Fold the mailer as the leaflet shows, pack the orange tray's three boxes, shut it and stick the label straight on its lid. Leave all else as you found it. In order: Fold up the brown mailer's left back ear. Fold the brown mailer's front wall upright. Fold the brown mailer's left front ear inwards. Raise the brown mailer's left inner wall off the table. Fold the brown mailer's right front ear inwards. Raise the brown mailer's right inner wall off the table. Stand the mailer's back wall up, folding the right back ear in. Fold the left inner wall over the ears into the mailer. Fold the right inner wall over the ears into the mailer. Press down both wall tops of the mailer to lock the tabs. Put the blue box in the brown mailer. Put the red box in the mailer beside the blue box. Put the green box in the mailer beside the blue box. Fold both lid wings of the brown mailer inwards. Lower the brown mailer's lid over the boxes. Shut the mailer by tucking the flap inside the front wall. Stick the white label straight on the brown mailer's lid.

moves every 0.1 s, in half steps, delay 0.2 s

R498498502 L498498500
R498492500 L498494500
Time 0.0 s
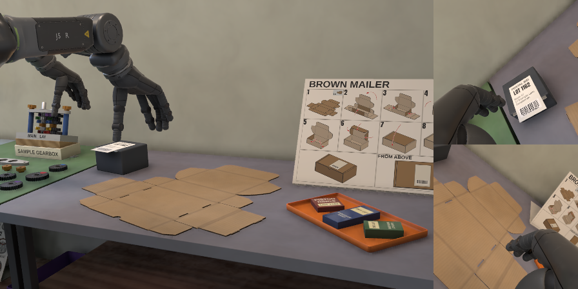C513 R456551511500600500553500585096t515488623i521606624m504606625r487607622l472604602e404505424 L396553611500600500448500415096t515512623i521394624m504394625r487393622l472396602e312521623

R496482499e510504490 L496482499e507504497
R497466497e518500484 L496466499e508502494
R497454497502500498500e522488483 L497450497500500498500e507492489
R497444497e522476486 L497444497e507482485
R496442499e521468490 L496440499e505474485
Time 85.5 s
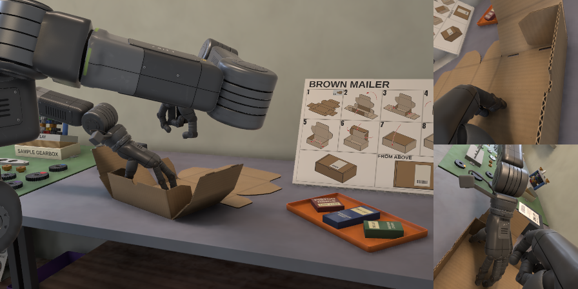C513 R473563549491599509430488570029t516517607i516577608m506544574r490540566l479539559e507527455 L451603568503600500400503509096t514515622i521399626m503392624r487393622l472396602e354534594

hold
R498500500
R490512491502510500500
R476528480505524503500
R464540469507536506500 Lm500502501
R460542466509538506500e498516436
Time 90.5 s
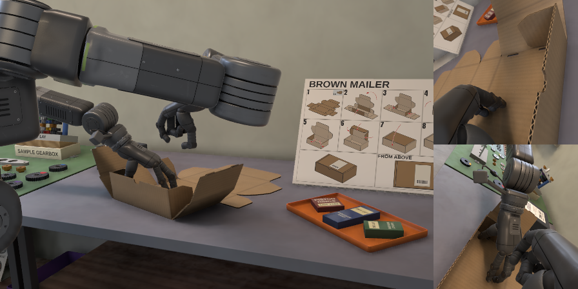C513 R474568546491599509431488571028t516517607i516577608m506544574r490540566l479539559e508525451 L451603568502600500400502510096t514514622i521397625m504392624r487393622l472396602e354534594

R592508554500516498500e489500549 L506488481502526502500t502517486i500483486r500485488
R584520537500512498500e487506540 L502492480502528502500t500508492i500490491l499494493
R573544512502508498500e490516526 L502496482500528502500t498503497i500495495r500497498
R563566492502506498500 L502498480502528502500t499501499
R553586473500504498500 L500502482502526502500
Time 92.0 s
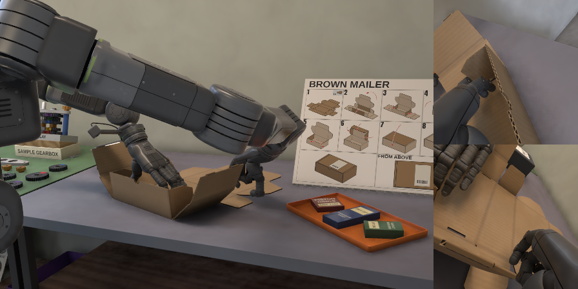C513 R512601553493599510443488581028t516517607i516577608m506544574r490540566l479539559e501538462 L453603557496600504428495569096t515536607i521370607m504370608r487369605l469375583e368529593

L494520501
L498522500
L498522500
L496520499m500500502
L496516499m500502503
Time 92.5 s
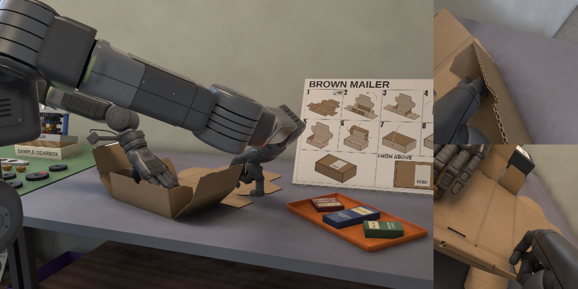C513 R512601553493599510443488582028t516517607i516577608m506544574r490540566l479539559e501538462 L452607557498600503430496571096t515536607i521370607m504369606r487369605l469375583e368532592

Lm500503504
Li500502501
Lm499504505
hold
R500498498 Lm499504506
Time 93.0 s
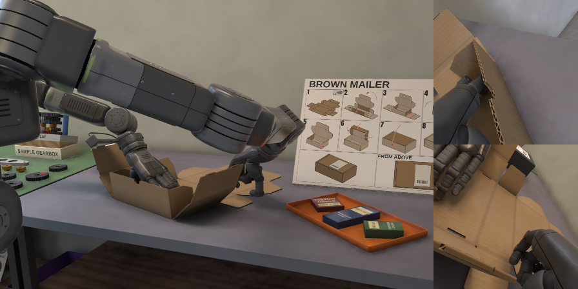C513 R512601553493599510443488582028t516517607i516577608m506544574r490540566l479539559e501538463 L452607557500600502430499571096t515536607i521370607m505368606r487369605l469375583e367533592

Lm498505506
R503498497
hold
R500498498 Li500499500m498506505
hold
hold
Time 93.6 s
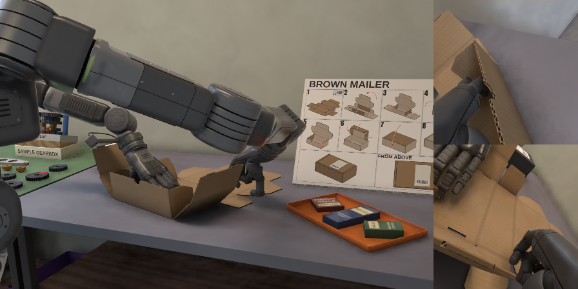C513 R512600553493599510443488582028t516517607i516577608m506544574r490540566l479539559e501538462 L452607557501600501430500571096t515536607i521370607m505368608r487369605l469375583e367533592

R498518498495500497500 Lm498506505
R495536495491500494500e495502513 Lm498507505
R495540497e493504513
R498528500 Lm498507505
R495514503
R490506506
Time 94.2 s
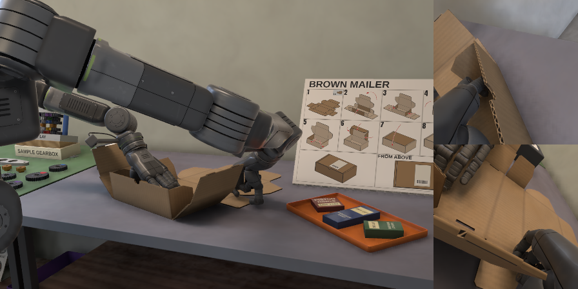C513 R512607552496600506443493582028t516517607i516577608m506544574r490540566l479539559e500539465 L452607557501600501430500571096t515536607i521370607m504369608r487369605l469375583e367533592

R488502508 Lm498507505
R490498508503500505500
R493492505513500513500
R498484502523500524500t501500500
R500480500528500529500
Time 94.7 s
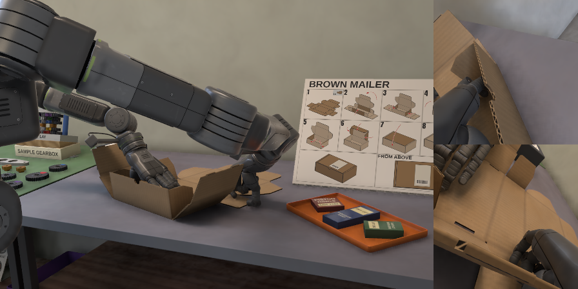C513 R510607554493599509444489582029t515516607i516577608m506544574r490540566l479539559e499540465 L452607557501600501430500571096t515536607i521370607m504369608r487369605l469375583e367533592

R500476500530500529500 Lm498507505
R498472502531500527500t501501499
R493466505527500527500
R487460511520500521500
R480458516515498516500
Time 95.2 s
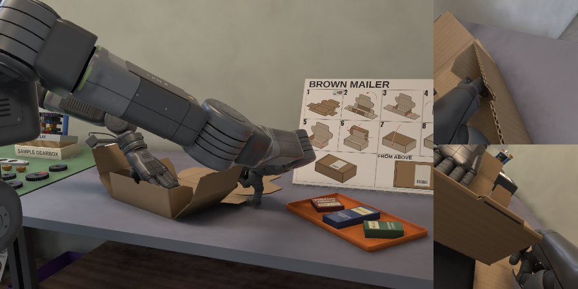C513 R510602554473592530449460576029t516516607i516577608m506544574r490540566l479539559e497545464 L453607556501600501430500571096t515536607i521370607m504370608r487369605l469375583e367533592

R474458523
R474466525t501501499
R477478521498500498500
R482492514495500495500e510490494
R501510496488500489500e512486492 L496516501
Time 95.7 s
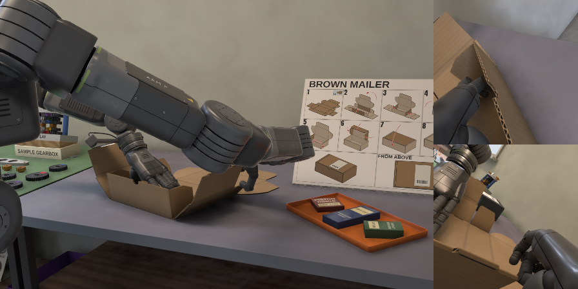C513 R506592558465586537452450572028t516518606i516577608m506544574r490540566l479539559e497546463 L452607556501600501430500571096t515536607i521370607m504370608r487369605l469375583e367533592

R519530478485500486500t501499500
R532548466483500484500
R535556465483500484500t500499500 Lm497506506
R521550478485500486500
R503536497490500490500t499499500
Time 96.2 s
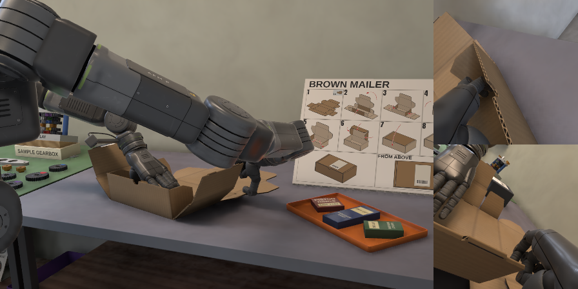C513 R510600554476593526447465577028t517518606i516577608m506544574r490540566l479539559e498543462 L452607556501600501430500571096t515536607i521370607m504369608r487369605l469375583e367533592

R486516515497500497500
R479502522503500503500 Lm497506505
R478476524513500513500
R483456519520500519500
R486446517522500521500
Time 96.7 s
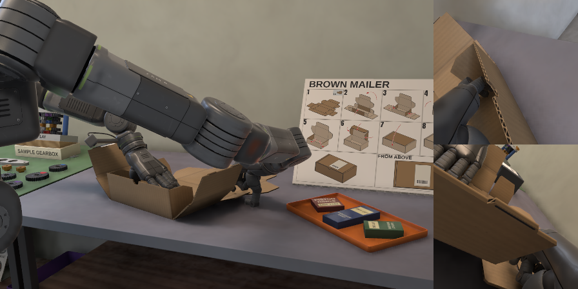C513 R508604556478595524447468578028t516517606i516577608m506544574r490540566l479539559e497544465 L452607557501600501430500571096t515536607i521370607m504369608r487369605l469375583e366533592

R481448520517500516500
R474454525510500510500e505496497
R471464528503500503500e506490499 Lm497506504
R474482531495502487500
R479496530489502475500
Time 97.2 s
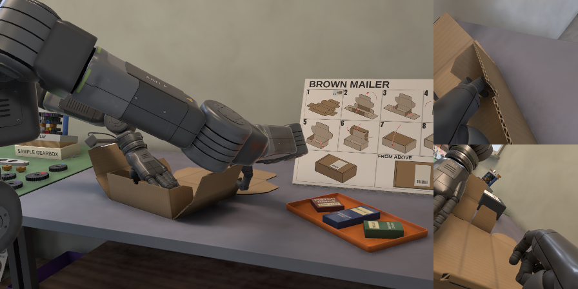C513 R503593562466587536452451573029t516517607i516577608m506544574r490540566l479539559e496546465 L452607556501600501430500571096t515536607i521370607m504369608r487369605l469375583e366533592

R487500520493502478500
hold
hold
hold
hold
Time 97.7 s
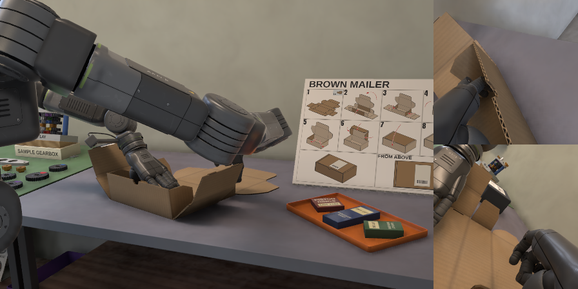C513 R500592566478592532447461575029t516517607i516577608m506544574r490540566l479539559e498543465 L452607556501600501430500571096t515536607i521370607m504369608r487369605l469375583e367533592

hold
hold
R500502500
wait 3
R504502501496498491500i500497500
R508506502491494484500i500495500
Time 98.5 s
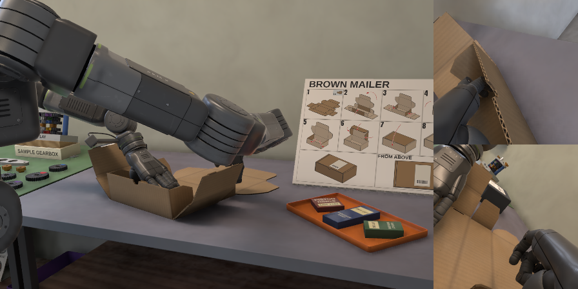C513 R500592566478592532447461575029t516517607i516577608m506544574r490540566l479539559e498543465 L452607556501600501430500571096t515536607i521370607m504370608r487369605l469375583e367533592

R509508504488492479500i501495500 Lm497506505
R507512504489490477500i501495500
R507510504489490477500i501495500
R510510502489490477500i500495500
R510510502489492477500i500495500
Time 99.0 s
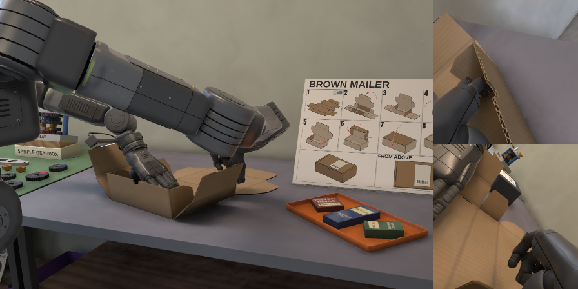C513 R502594567488596525439473575026t516517607i517571608m506544574r490540566l479539559e498540468 L452607556501600501430500571096t515536607i521370607m504370608r487369605l469375583e367533592

R508510502488492479500i500495500
R506504501493496486500i501495500
R504502499i501495500
R503500497i501495500
R503500497i500495500
